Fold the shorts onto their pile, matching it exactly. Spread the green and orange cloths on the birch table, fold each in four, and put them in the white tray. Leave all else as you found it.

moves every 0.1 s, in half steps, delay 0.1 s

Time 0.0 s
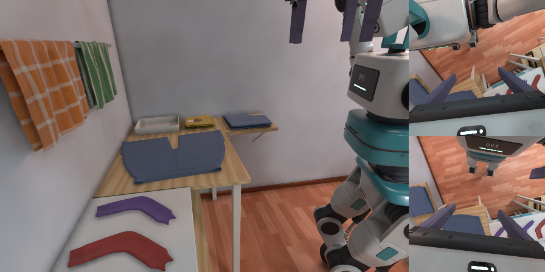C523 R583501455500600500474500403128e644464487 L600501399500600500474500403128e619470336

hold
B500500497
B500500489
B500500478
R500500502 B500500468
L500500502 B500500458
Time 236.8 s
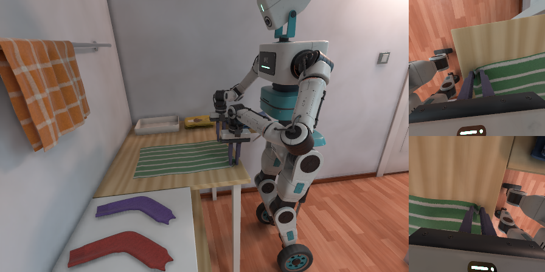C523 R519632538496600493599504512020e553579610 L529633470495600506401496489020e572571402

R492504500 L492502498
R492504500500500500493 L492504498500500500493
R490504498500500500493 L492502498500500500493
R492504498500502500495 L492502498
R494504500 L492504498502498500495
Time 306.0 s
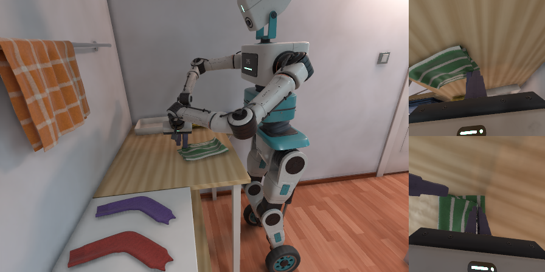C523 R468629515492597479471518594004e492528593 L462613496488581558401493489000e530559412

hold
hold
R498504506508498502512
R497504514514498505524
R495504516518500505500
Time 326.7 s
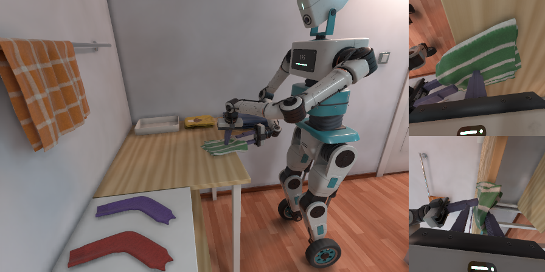C523 R542629527407505465505600502039e605585614 L526631525489592536401492489000e584560445

R502508502500500500497
R500508502
R502506500500500500497
R502506500
R500504500500500500497
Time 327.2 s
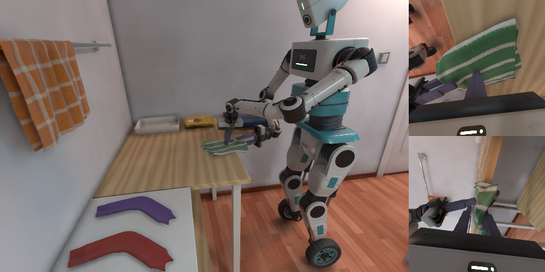C523 R542631527407505465505600502033e606586614 L526631525489592536401492489000e584560445

R498504500
R498502500500500500497
R500500500
R500500500500500500497
hold
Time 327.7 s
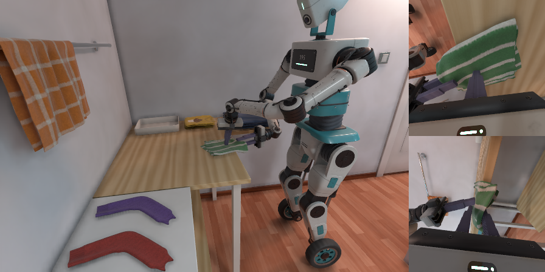C523 R542632527407505465505600502024e606586613 L526631525489592536401492489000e584560445

R500500500500500500497
hold
R500500500500500500497
hold
R500500500500500500497
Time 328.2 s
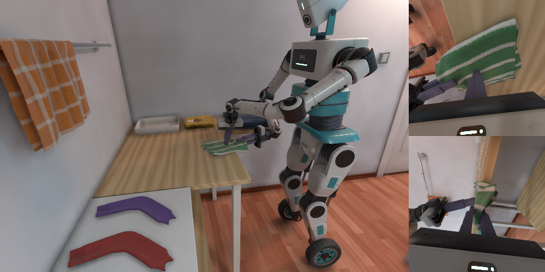C523 R542632527407505465505600502019e606586613 L526631525489592536401492489000e584560445

hold
R500500500500500500497
hold
R500500500500500500497
hold
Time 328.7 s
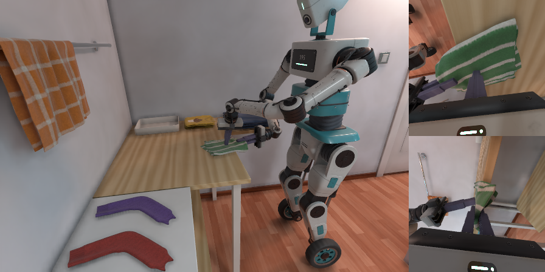C523 R542632527407505465505600502009e606586613 L526631525489592536401492489000e584560445

R500500500500500500497
hold
hold
hold
R500500500500500500497
hold
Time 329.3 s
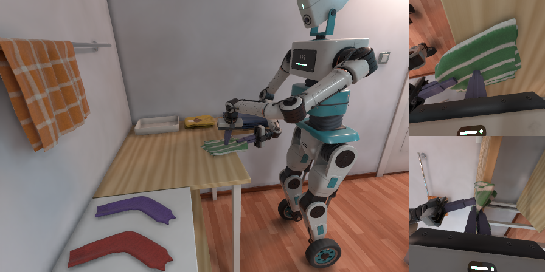C523 R542632527407505465505600502004e606586613 L526631525489592536401492489000e584560445

hold
R498500500500500500507
hold
hold
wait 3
L500488494
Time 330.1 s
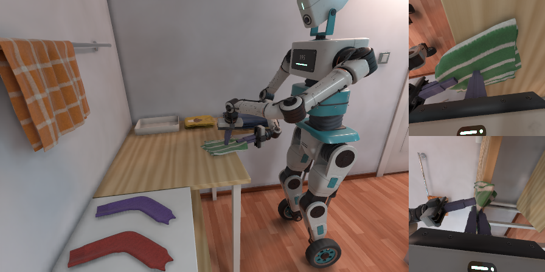C523 R542632527407505464505600502004e606586613 L526631525489592536401492489000e584560445

L497472486
L491462480500498502500
L491460478500498504500
L491462476498500510500
L491462474497500514536
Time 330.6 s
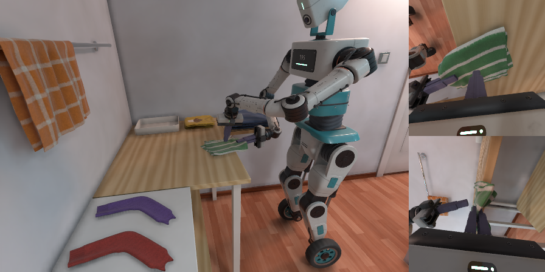C523 R542632527407505464505600502004e606586613 L525622520486592536401490488000e584557440

L491462470497498518500
R500500500500502498500 L488462466497498520500
R502496500502502494500 L488464465495498520500
R502488500505500488500 L488462463495498520500
R500484502505500486500 L490462462497498520500
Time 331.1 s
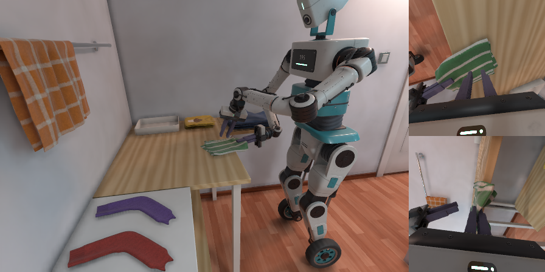C523 R543631527407509465508600503004e606586614 L522612511469589532405471487035e586554430

R502482500505500484500 L490462460497496522500
R502482500507500482500 L488462459495496522500
R500480498507498482500 L488462461495498522500
R500480500507500482500 L488460463495498524500
R498478500507500480500 L490460464495498524500e520486465
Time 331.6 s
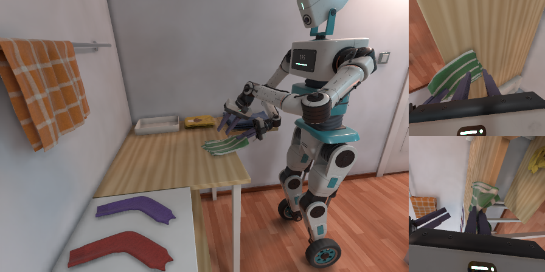C523 R543626527410527466525596510004e605581620 L519601500449582527414451486036e592551418

R496476498507500480500 L490460466495498524500
R496476498507500478500e470478505 L491458468495496526500
R494474500509500478500 L491458470495496524500
R494472498509500478500 L491458470495498524500
R494470498509502476500 L491458470495498526500
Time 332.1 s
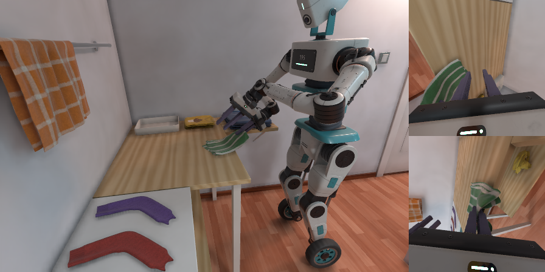C523 R542619527418547469544588517004e598576622 L516589491430568522429431487036e597549410

R492466498509502476500 L491458472495496526500
R490462496509500474500 L491458472495496526500
R486460495509500474500 L493460474495498524500
R484458493509502474500 L493460474495498524500
R482456491509502476500 L493458474495496526500
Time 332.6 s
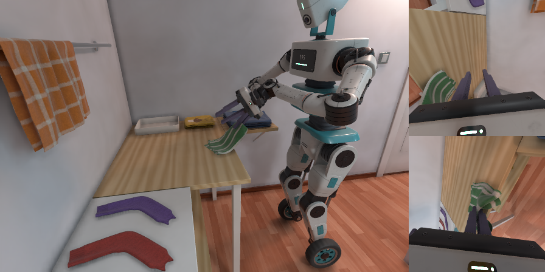C523 R538608526431568475564573524004e587569619 L514577483415550517448415489036e603549404

R480456491509502476500 L493460476495496526500
R478456491509502476500 L493460476495498524500
R476454491507502480500 L495460478495498524500
R473452489505502484500 L495462478495496524500e516500489
R471452489505502486500 L495462480495496524500
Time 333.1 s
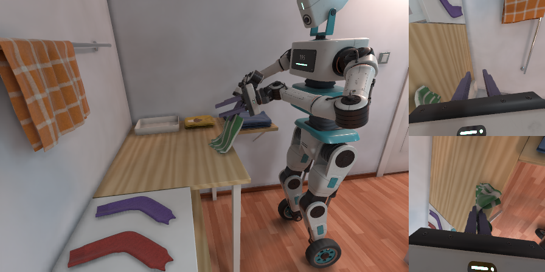C523 R532596523447583482578556527004e575560609 L513566477405529512470405493036e609550401

R469454489503502488500 L495464482495498522500
R470456491504502490500 L497466484495498522500
R470456493504502490500 L497466484495498522500
R468456495502502494500 L497470486497498520500
R468458497502504498500 L497470486497498520500
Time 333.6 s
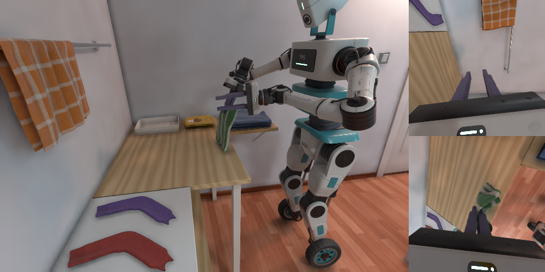C523 R524583521457589486585545528004e567551600 L512556472401509509491400497036e613551399

R470460497500506500500 L497472488497498520500
R470462499500506500500 L498472490497498520500
R472466499500504500500 L500474492497498518500
R472468499500504500500 L500476492497498516500
R476470499500504500500 L500478492497498516500
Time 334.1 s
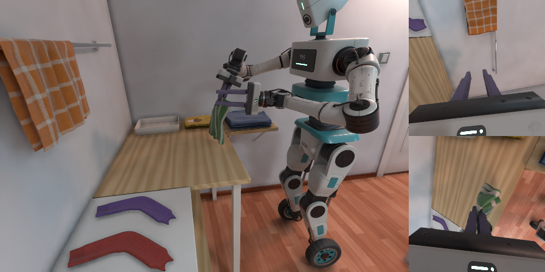C523 R515572520457590488586544524004e563544595 L511549469401491507509400500036e615553398

R480474499 L500482494499498514500
R486484501500502500500 L500490498
L500496500498500502500
hold
L500500500500500500500
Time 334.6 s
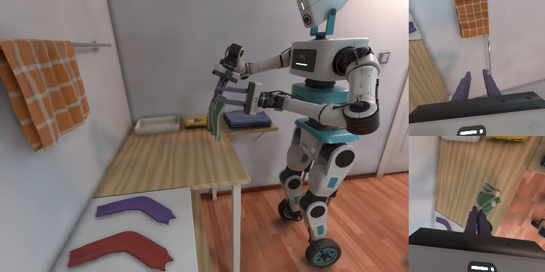C523 R512568520457590489587544523004e562540592 L511545468402483507517402502036e616554399

hold
hold
hold
hold
R500500500500500498500
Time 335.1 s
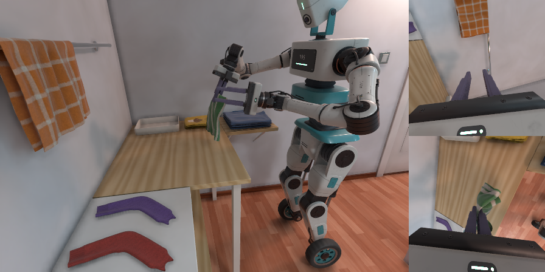C523 R512568520457590489587544523004e562540592 L511545468402483507517401502036e616554399

hold
hold
hold
hold
B505500501
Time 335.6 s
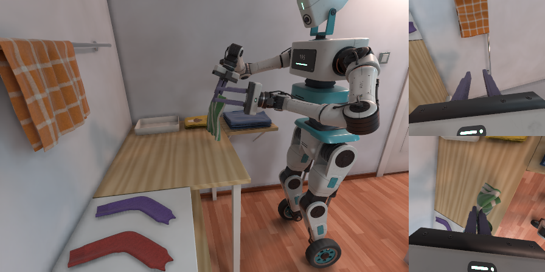C523 R512568520458590489587544523004e562540592 L511545468402483507517401502036e616554399

B514500502
B526500503
B537500505
B547500507
B554501508
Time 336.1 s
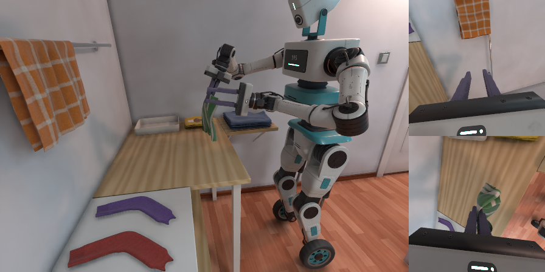C523 R499568517458590488587544524004e550540590 L499545465402483505517401502036e607554397

B559501509
B562500509
B563500509
B560501509
B555501508
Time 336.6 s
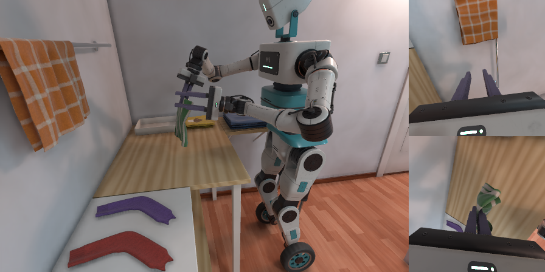C523 R465568507459590487586544527004e515540582 L467546455401483502517401503036e578554391

B548500507
B540500506
B530500504
B518500502
hold
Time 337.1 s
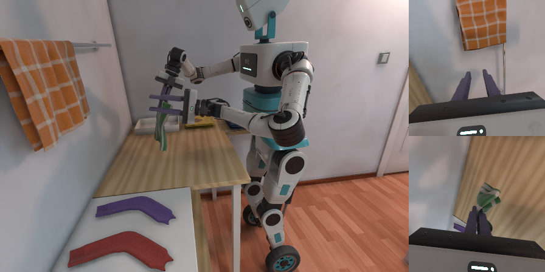C523 R443568500459590486585543529004e489540575 L446546448401483500517401503036e557554386

R504496502500500502500
hold
hold
hold
hold
